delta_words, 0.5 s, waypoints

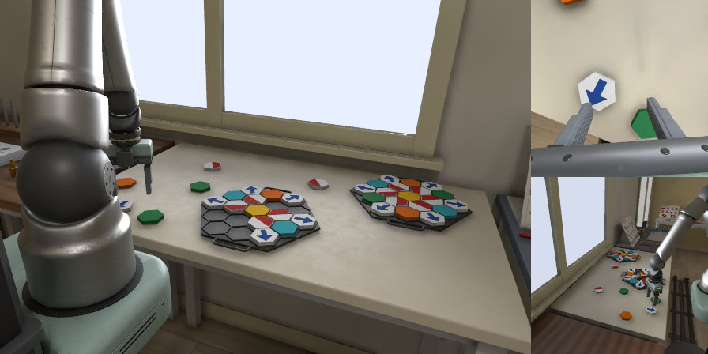R -313 400 841, 0 100 0, 98 0 18, 68. Base. Camera 1295, 1 39 92, 100 -3 0

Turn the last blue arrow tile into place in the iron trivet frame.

R left 35 down 5 away 5 tipaway 0 B500500500
